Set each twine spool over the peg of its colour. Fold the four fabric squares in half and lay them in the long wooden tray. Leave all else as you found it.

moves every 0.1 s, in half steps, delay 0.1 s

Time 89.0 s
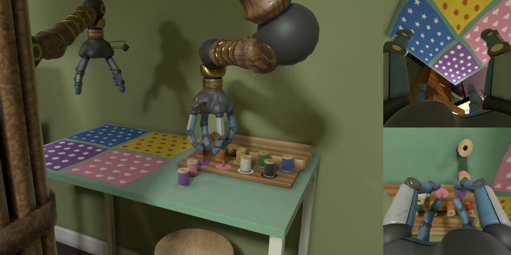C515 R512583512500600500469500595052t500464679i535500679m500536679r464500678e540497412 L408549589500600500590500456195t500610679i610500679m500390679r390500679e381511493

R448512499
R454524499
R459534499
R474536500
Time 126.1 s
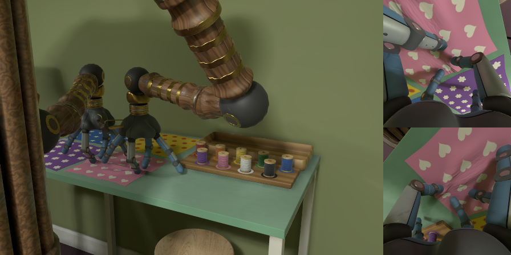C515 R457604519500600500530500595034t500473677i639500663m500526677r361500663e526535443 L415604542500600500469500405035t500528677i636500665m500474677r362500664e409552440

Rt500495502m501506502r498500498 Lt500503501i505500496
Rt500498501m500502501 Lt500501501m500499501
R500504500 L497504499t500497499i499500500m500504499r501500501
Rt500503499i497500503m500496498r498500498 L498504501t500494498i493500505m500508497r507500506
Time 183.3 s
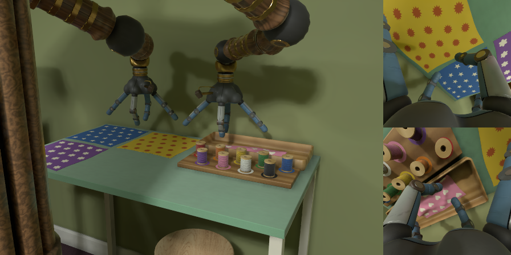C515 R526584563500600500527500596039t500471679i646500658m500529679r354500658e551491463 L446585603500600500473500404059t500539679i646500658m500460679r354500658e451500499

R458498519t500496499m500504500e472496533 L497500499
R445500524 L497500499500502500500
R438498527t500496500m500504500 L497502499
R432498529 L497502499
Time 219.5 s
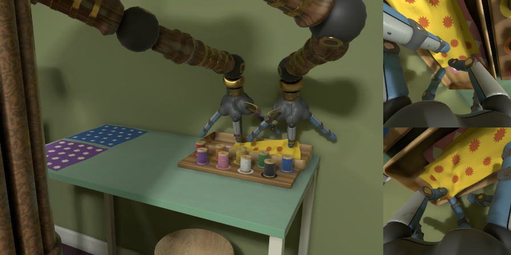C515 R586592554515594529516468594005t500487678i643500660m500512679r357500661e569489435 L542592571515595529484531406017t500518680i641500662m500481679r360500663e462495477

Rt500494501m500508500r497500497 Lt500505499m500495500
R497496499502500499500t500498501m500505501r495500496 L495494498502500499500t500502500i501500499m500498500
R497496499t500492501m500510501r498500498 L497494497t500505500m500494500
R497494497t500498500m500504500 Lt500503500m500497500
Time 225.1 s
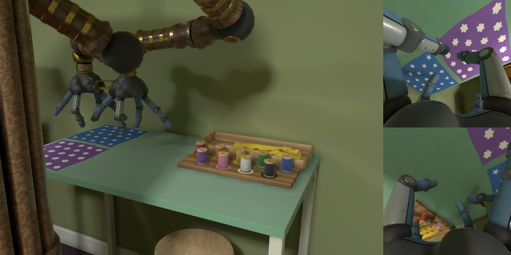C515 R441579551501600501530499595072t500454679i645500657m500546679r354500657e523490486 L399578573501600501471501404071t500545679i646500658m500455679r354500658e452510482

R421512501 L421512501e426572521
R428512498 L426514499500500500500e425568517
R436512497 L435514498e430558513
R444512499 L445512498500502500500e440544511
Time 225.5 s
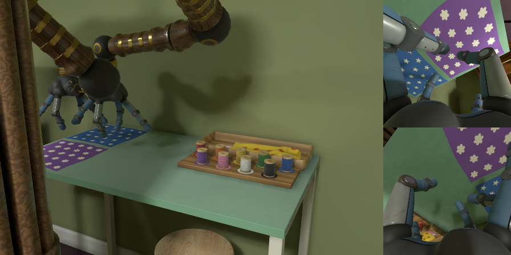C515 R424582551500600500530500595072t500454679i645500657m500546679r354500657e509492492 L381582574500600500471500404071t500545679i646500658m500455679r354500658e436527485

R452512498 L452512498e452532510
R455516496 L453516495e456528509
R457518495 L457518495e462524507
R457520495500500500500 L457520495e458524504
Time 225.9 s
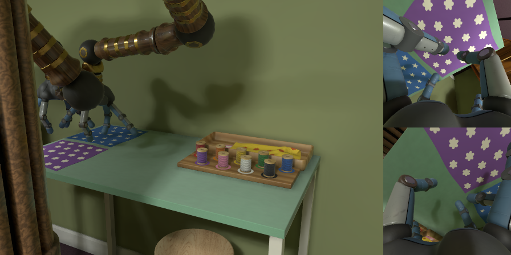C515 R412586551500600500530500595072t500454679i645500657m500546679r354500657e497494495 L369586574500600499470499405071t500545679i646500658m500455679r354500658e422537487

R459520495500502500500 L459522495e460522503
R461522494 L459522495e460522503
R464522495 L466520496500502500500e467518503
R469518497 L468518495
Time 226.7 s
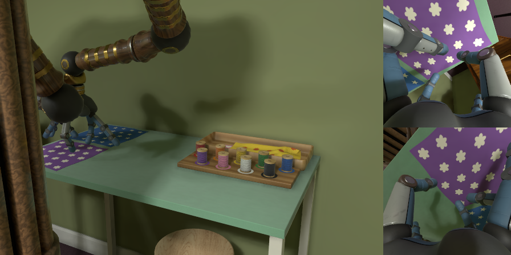C515 R398594550500600500531500595072t500454679i645500657m500546679r354500657e483497495 L355594573500600499469499405071t500545679i646500658m500455679r354500658e409544486

L497500497
hold
hold
hold
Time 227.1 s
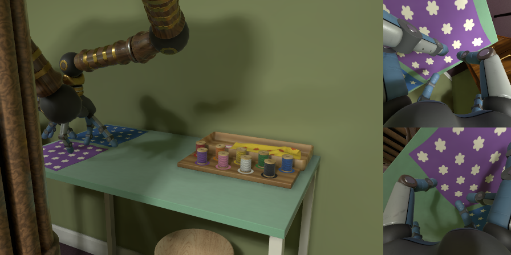C515 R397595550500600500532500595072t500454679i645500657m500546679r354500657e482498495 L354595573500600499469499405071t500545679i646500658m500455679r354500658e408545486

hold
R501498497 L501498497
R505498496 L503498497
L505498496
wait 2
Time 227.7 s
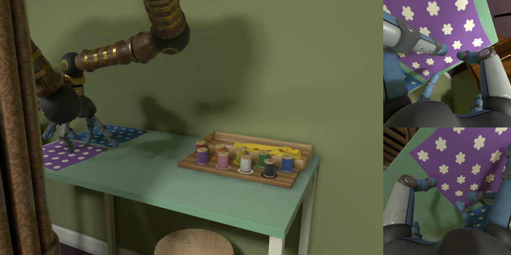C515 R398595550500600500532500595072t500454679i645500657m500546679r354500657e483498495 L355595573500600499469499405071t500545679i646500658m500455679r354500658e409545486

hold
R501504497 L501502497502502499500
R501510497 L501508497
R499516496 L501514497
R499518496 L501520497
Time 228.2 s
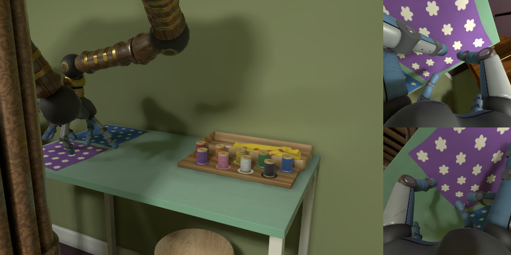C515 R398597550500600500532500595072t500454679i645500657m500546679r354500657e483499495 L355597573500600500468500405071t500545679i646500658m500455679r354500658e408545485

R499522496 L500522496
R500522496 L502522495
R500516496 L501516497500502500500
R499510496 L501510497
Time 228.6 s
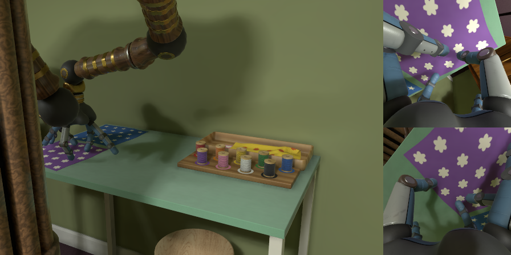C515 R397602549500600500532500595072t500454679i645500657m500546679r354500657e480502493 L355602572500600500468500405071t500545679i646500658m500455679r354500658e407547483

hold
hold
R501498497 L501498497502500499500
hold
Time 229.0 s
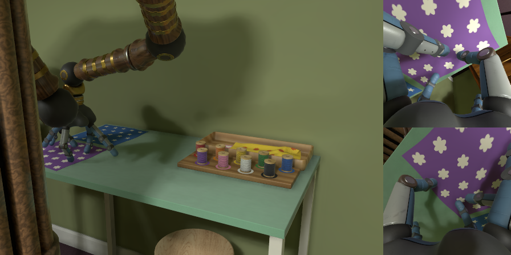C515 R397603549500600500532500595072t500454679i645500657m500546679r354500657e480502493 L355603572500600500467500406071t500545679i646500658m500455679r354500658e407547483

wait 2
R501502497 L501500497
R501504497 L501502497
R501506497
R501508497 L501502497
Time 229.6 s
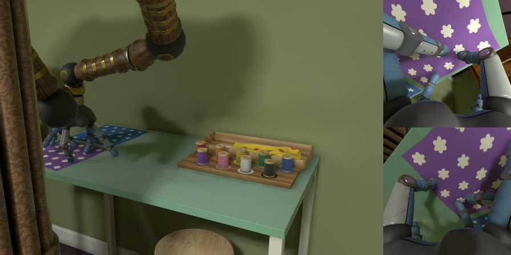C515 R397603549500600500532500595072t500454679i645500657m500546679r354500657e480502493 L355603572500600500467500406071t500545679i646500658m500455679r354500658e407547482

hold
hold
R501506497 L502504499t500501501
Rt500501501
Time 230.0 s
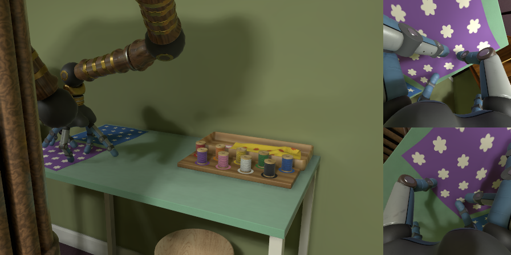C515 R397603549500600500532500595072t500454678i645500657m500546678r354500657e480502493 L355603572500600500467500406071t500545678i646500658m500454679r354500658e406547482

Lt500501501
hold
Rm499500501 Lm500499501
Lt500502501
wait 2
Rt500504500m500497500 Lt500498500m500502500
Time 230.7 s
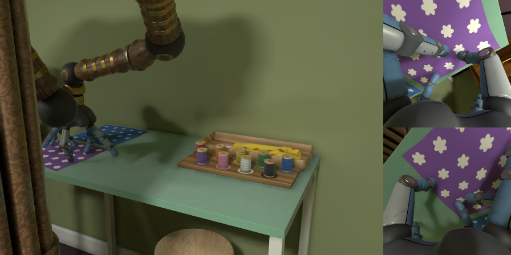C515 R397603549499600500532501595072t500454679i645500657m500546679r354500657e479502493 L355603572500600500467500406071t500545679i646500658m500455679r354500658e407547483

R501508497t500506500m500495500 L501506497t500495500m500505500
Rt500501500
R501510497m500494500 Lt500495500
Rt500500499m500494500 L502508499t500494500m500505500
Lm500505500
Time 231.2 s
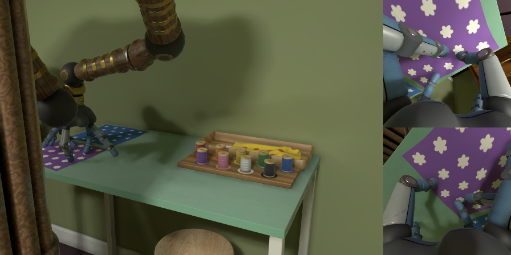C515 R397603549499600500532501595068t500454679i645500657m500542679r354500657e479502493 L355603572500600500467500406066t500544679i646500658m500458679r354500658e406547483

Rm500494500 Lt500493499m500505500
R500508496t500501500m500494500 L503506501t500492499m500505500
Rm500493500 Lm500505500
Rm500493499 L499504498t500494500m501505500
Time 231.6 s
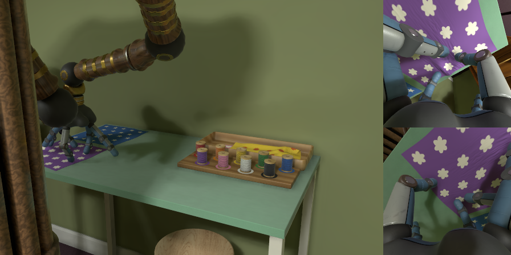C515 R397603550500600501532499595066t500454679i645500657m500539680r354500657e480502493 L355603572500600500467500405056t500538679i646500658m499463679r354500658e407547483

Rm500493499 Lt500494500m501505500
R502506493m500493499 Lt500494500m500506500
Rm500494500 L502504499t500494500m500506500
R500506496t500499500m500495500 Lt500493499m500506500
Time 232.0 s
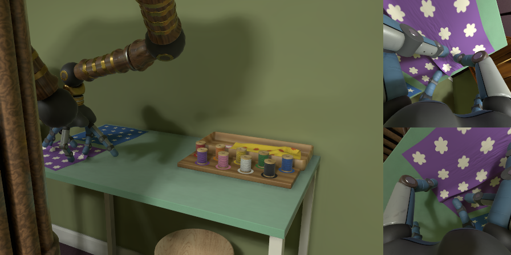C515 R397603550500600500532500595059t500455679i645500657m500534679r354500657e480502493 L355603572500600499468500405047t500534680i646500658m500467679r354500658e406547483

Rm500495500 Lt500492499m500506500
Rm500494500 Lt500493499m500506500
R502508493 Lt500494500m500506500
Rm500494499 Lt500494500m500506500
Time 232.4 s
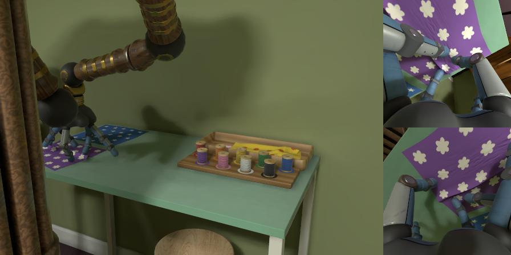C515 R397603550500600501532499595058t500454679i645500657m500532680r354500657e480502493 L355603573500600500467500405034t500527679i646500658m499473679r354500658e407547483

R501508491497500499500m500493499 Lt500494499m501507499
L499506496t500494499m501507499
Rm500494500 Lt500494499m500507499
Rm500495500 Lt500495500
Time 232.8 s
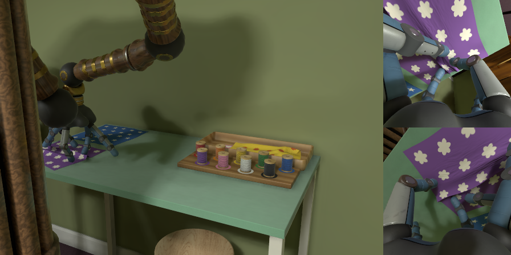C515 R397603550500600501532499595052t500455678i645500657m500527679r354500657e479502493 L355603573501600501467501406023t500521679i646500658m500478679r354500658e407547482

Rm500495500 Lt500495500m500507499
R500508494m500494499 Lt500495500m500507499
Lt500500499m500507499
Rm500494500 Lt500501499m500508499
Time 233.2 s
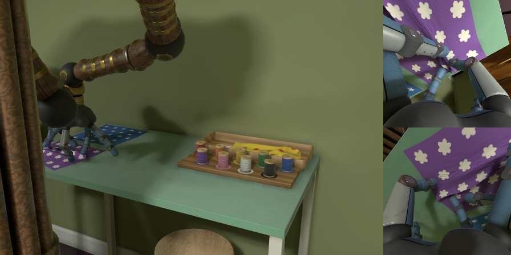C515 R397603550500600501532499595048t500455678i645500657m500523679r354500657e479502493 L355603572501600501467501405015t500517680i646500658m500482680r354500658e407547482

Lm500507499
R500508494m500495500 Lm500507499
Rm500495500 Lm500507499
Rm500494500 Lm500507499
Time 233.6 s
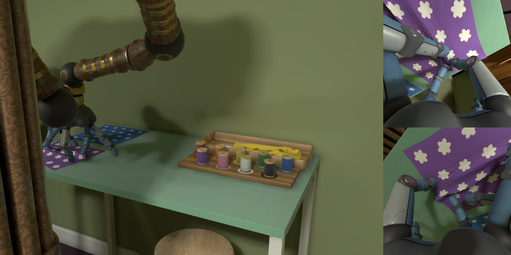C515 R397603550500600501532499595045t500454679i645500657m500519679r354500657e479502493 L355603573501600501467501406013t500519679i646500658m500487680r354500658e407547482

R501508491 Lm500508500
Rm500495500 Lm500508501
Rm500495500 Lm500509500
Rm500494500 Lt500496499i499500501m500507495r501500501
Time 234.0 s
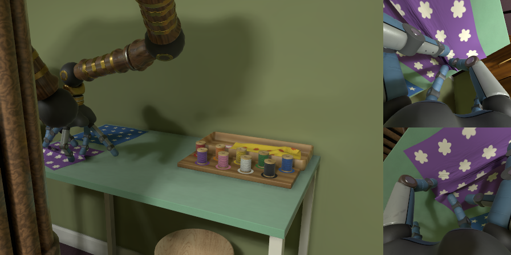C515 R397603550500600501532499595040t500455679i645500657m500514679r354500657e479502493 L356603573501600501467502406006t500519679i646500658m500493682r354500658e407547482

Rm499494499 Lt500493497i495500504m500510492r505500504
Rm499493499 Li493500506r508500507
Rm499493501 Li492500506m500508496r508500507
R499508492m500494502 Li492500506r508500506
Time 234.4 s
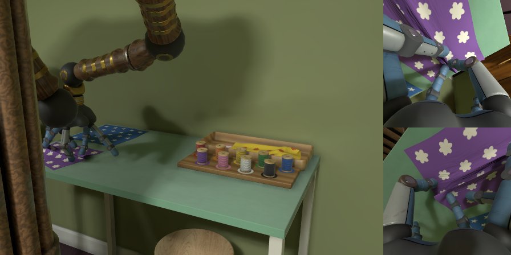C515 R397603550500600501532499595034t500455678i645500657m500509679r354500657e479502493 L355603573501600501467501406001t500516678i641500662m500495679r359500662e407547482

Rm500493500 Li492500506r507500505
Rt500504499i499500501m500495495r502500501 Li492500505
Rt500506498i496500504m500491493r507500506 Li492500505r506500504
Ri494500505r508500506 Li492500505r507500504
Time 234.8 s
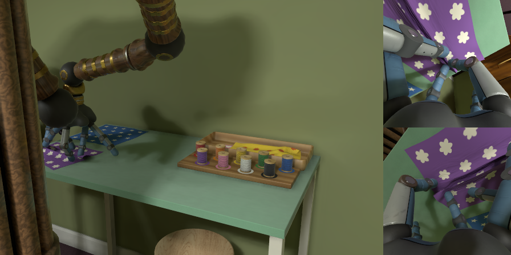C515 R397603550500600501532499595025t500456678i645500658m501501679r356500658e479502493 L355603573501600501467501406001t500517678i631500669m500495680r367500668e407547482

Rt500503500i492500506m499497498r508500506 Li492500505
Ri492500506r508500506 Li493500504r505500503
Ri492500506r508500505 Lr505500503
Ri492500505m500499500r508500505 Lr505500503
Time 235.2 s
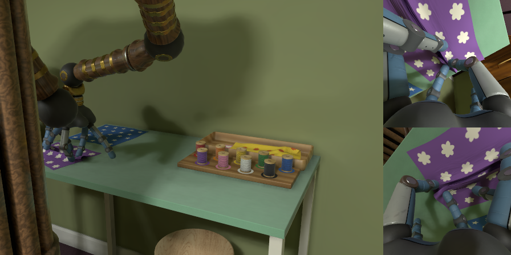C515 R397604549500600499532501595018t500460677i637500665m500497675r365500666e479503493 L355603573501600501467501406001t500517678i622500674m500495680r374500672e407547482

Ri492500505m500499501r508500505
Rt500502500i492500505
Rr505500503
Ri495500503m500499500r505500503
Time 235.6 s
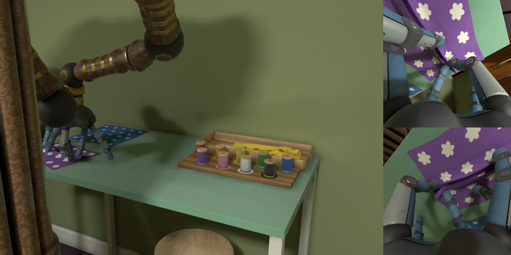C515 R397604549500600499532501595017t500460677i627500671m500497676r373500671e479503493 L355603573501600501467501406001t500517678i621500674m500495680r378500674e407547482

Ri495500503r505500503
Rm500499500
Ri497500502
hold
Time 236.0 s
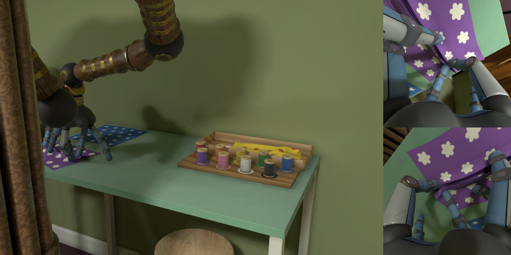C515 R397604549500600499532501595016t500460677i622500674m500496677r379500674e479503493 L355603573501600501467501406001t500517678i621500674m500495680r378500675e407547482

R502504499
hold
Rm500499500
hold
Rt500502500
hold
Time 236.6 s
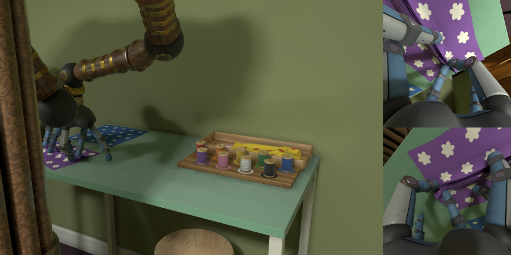C515 R397604549500600499532501595016t500460677i621500674m500495677r379500674e479503493 L355603573501600501467501406001t500517678i621500674m500495680r378500675e407547482

hold
Rt500503500
hold
Rm500499499
Rt500503499
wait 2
Rt500507498i501500499m500494497r499500500
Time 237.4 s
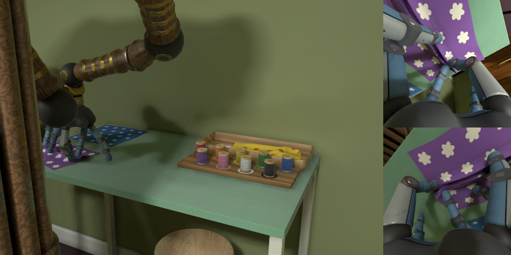C515 R397603549500600499532501595014t500461678i621500674m500494676r379500674e479503493 L355603573501600501467501406001t500517678i621500674m500495680r378500675e407547482

Rt500511496i499500500m500488492r501500500
R503502501i497500501m500487492r503500501
R502500499t500508497i496500502m500489492r505500502
R500504496i496500502m500495496
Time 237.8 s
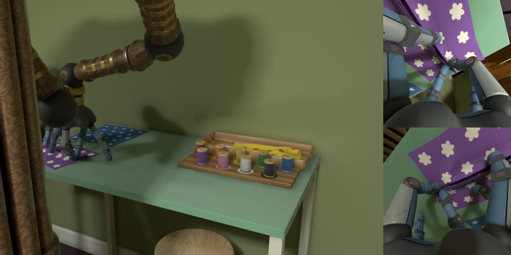C515 R397603550500600499532500595000t500468675i620500674m500485671r381500675e479503493 L355603573501600501467501406001t500517678i621500674m500495680r378500675e407547482

R500504496i496500502r503500502
hold
hold
hold
Rr501500500
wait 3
L500504494
R500500496 L500502496
R500498496 L499498496498500501500
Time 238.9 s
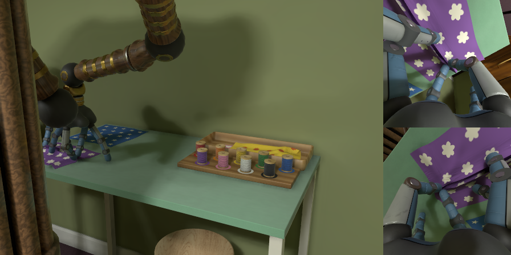C515 R397604550500600500532500595000t500469675i618500675m499487672r385500677e479503493 L355603573501600501467501406001t500517678i621500674m500495680r378500675e407547482

R499494496 L499494496497498503500
R500490496 L501490497
R501488497 L503486497
R502484499i499500501 L500482496
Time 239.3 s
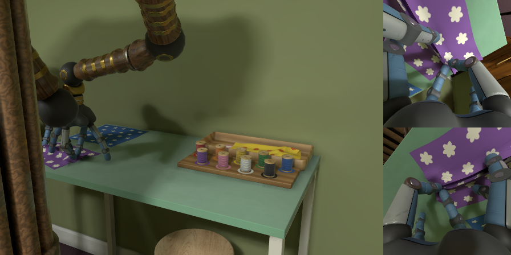C515 R397603549500600500532500595000t500469675i617500676m500487672r385500677e480502493 L355602573499600500468499405000t500516678i621500674m501496680r378500675e407547483

R502478499 L501478497
R502472499 L499472498500498500500
R503468501500498500500 L501468497
R504466500 L501466497500498500500
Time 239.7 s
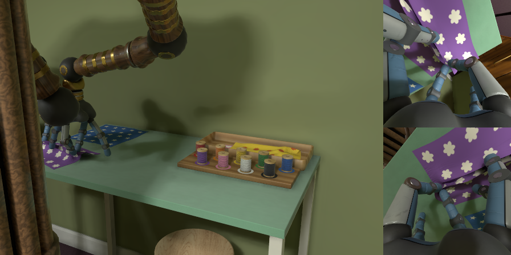C515 R397597550500600500532500595000t500469675i616500677m500487672r385500677e482500494 L355597572499600499469499405000t500516678i621500674m501496680r378500675e408546484

R504464500500498500500 L499466498500496500500
R503466501500498500500e506480509 L501468497
R503470501500498500500 L501470497500498500500
R502478499500498500500 L501478497
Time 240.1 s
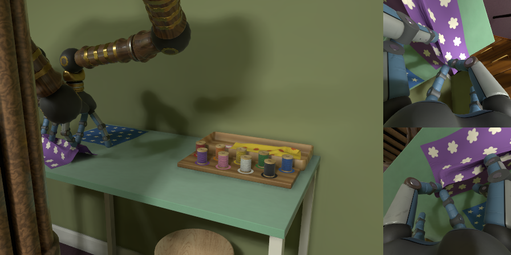C515 R398590551500600500530500595000t500469675i616500677m500487672r385500677e484496496 L355589573499600499471499404000t500516678i621500674m501496680r378500675e409544487

R501486497 L501486497
R502492499
hold
hold
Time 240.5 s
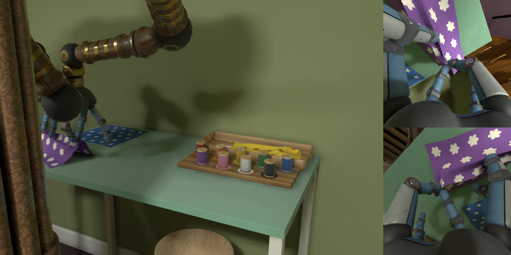C515 R398588551500600500529500596000t500469675i616500677m500487672r385500677e484496496 L355587573499600499471499404000t500516678i621500674m501496680r378500675e409544487

hold
hold
hold
hold
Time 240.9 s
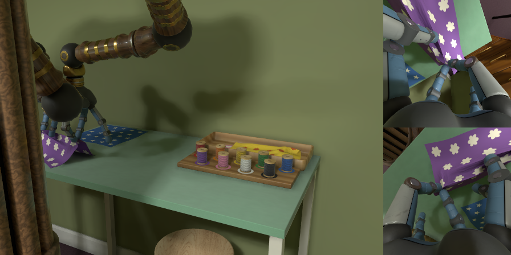C515 R398588551500600500529500596000t500469675i616500677m500487672r385500677e484496496 L355587573499600499471499404000t500516678i621500674m501496680r378500675e409544487

hold
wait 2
R501490497502498499500 L501490497502498499500e509494507
R504480499506496498500 L501480497506498498500e512492508
R507470502507496497500 L504468499509496494500
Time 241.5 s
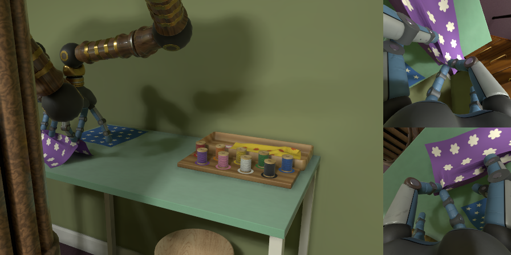C515 R398587551500600500529499596000t500469675i616500677m500487672r385500677e484495496 L355587573500600500472500404000t500516678i621500674m501496680r378500675e410544488

R509460505509496494500 L506460498510494494500
R509454507512494493500 L507454497512494493500
R511454506512492493500e511468511 L508452499512494493500
R511458506512494493500e511468511 L511456500512494493500
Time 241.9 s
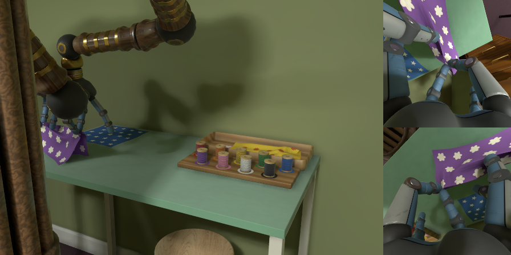C515 R400578553505599509524490597000t500469675i616500677m500487672r385500677e488489498 L357577573505599509476510403000t500516678i621500674m501496680r378500675e413541488

R514464507512496493500e509478507 L513464501512496493500
R520470507510498494500e514484503 L519470499512498493500
R531474507510498494500e522482502 L526474500510498494500e536478499
R541476505512498493500e532482500 L539476502510498494500e545476493
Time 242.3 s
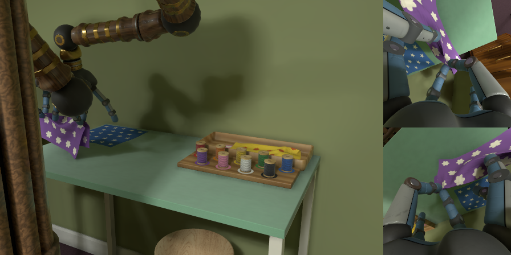C515 R403571555508598517521482596000t500469675i616500677m500487672r385500677e491486499 L359570574509598517479519404000t500516678i621500674m501496680r378500675e416540488

R551478503512498493500e540484497 L550478502512498493500e543480485
R557480503512500493500e545486493 L555478502513498495500e550474480
R557480503510500494500e545486493 L558480501510500494500e547474477
R552484501510498494500e542488492 L554482500510500494500e535482475
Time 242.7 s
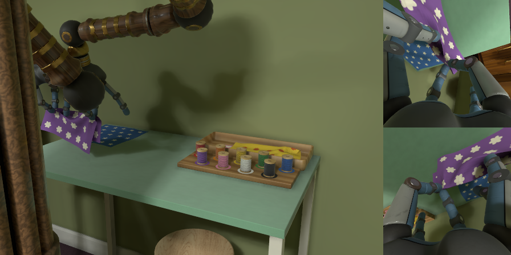C515 R416566558513595527518470594000t500469675i616500677m500487672r385500677e502481498 L371565575514595528482530406000t500516678i621500674m501496680r378500675e429533483

R548486500509498494500e538490492 L548486500509500494500e529490476
R536490499507500495500e527492493 L537490500506500498500e520492481
R523492499 L523494499504500499500
R510496498 L510496498
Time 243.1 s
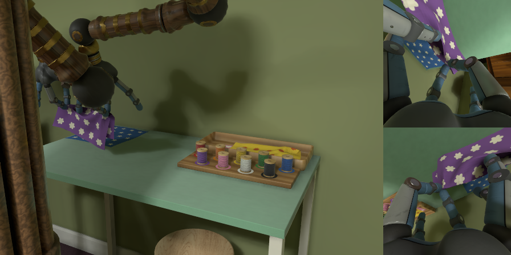C515 R424563558516593533516465592000t500469675i616500677m500487672r385500677e508479497 L380563576516593532483535408000t500516678i621500674m501496680r378500675e433532479

R504498499
hold
hold
hold
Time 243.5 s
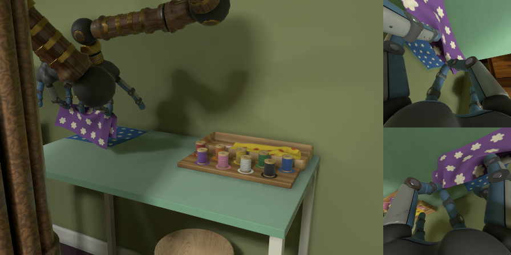C515 R426563559517593533516464592000t500469675i616500677m500487672r385500677e509479496 L381563576517593533483536408000t500516678i621500674m501496680r378500675e434532478

hold
hold
hold
hold
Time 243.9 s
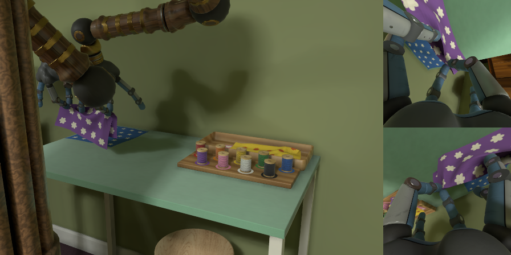C515 R426563558517593533516464592000t500469675i616500677m500487672r385500677e509479497 L382563576517593533483536408000t500516678i621500674m501496680r378500675e434532478

hold
hold
hold
hold
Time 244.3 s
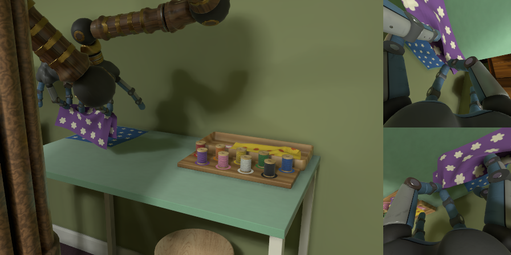C515 R426563559517593533516464592000t500469675i616500677m500487672r385500677e509479497 L381563576517593533483536408000t500516678i621500674m501496680r378500675e434532478

R501498497502500499500 L502498499
R507496502 L510494503502500499500
R516492507 L518492508
R529486514503502501500 L530488516
